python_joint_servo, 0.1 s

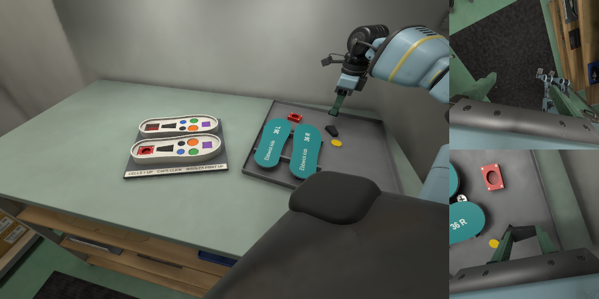R joints 93 92 -59 70 -91 95 -37, 365 -725 73, 0 0 -100, 26 -97 0, 47. L joints 38 121 14 99 125 -106 16, 358 480 320, 0 0 -100, 0 -100 0, 110. Torso joints 378. Base. Head -41 44. Camera 186 -55 425, 54 -48 -69, -66 -75 0
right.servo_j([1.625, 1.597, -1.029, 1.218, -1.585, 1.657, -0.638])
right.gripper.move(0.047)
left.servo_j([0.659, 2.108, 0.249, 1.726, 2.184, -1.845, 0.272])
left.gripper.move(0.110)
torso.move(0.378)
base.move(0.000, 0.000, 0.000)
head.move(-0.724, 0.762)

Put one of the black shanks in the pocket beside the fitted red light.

right.servo_j([1.629, 1.583, -1.000, 1.348, -1.586, 1.693, -0.670])
right.gripper.move(0.042)
